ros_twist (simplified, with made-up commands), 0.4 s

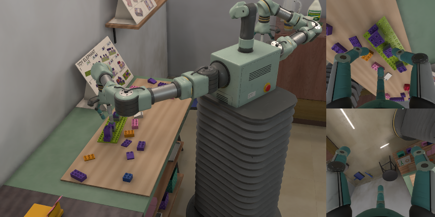R 260 -428 239, 0 0 -100, 37 93 0, 142, tips 0 -82 147, 71 41 147, -71 41 147. L 368 516 111, -6 -5 -100, 81 59 -7, 61, tips 0 38 146, 34 -19 146, -33 -19 147. Base. Camera -963 1225 1056, 68 -52 -52, -62 -78 -3

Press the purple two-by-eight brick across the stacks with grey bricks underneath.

right_twist: {linear: {x: 0.001, y: -0.001, z: -0.001}, angular: {x: 0.00, y: 0.00, z: 0.00}}
right_gripper: {position: 0.142}
right_thumb: {thumb_x: 0.000, thumb_y: 0.000, thumb_z: 0.000}
right_index: {index_x: 0.000, index_y: 0.000, index_z: 0.000}
right_middle: {middle_x: 0.000, middle_y: 0.000, middle_z: 0.000}
left_twist: {linear: {x: 0.093, y: -0.252, z: 0.022}, angular: {x: 0.04, y: -0.04, z: -0.93}}
left_gripper: {position: 0.062}
left_thumb: {thumb_x: 0.000, thumb_y: 0.000, thumb_z: 0.000}
left_index: {index_x: 0.000, index_y: 0.000, index_z: 0.000}
left_middle: {middle_x: 0.000, middle_y: 0.000, middle_z: 0.000}
cmd_vel: {linear: {x: 0.000, y: 0.000}, angular: {z: 0.000}}
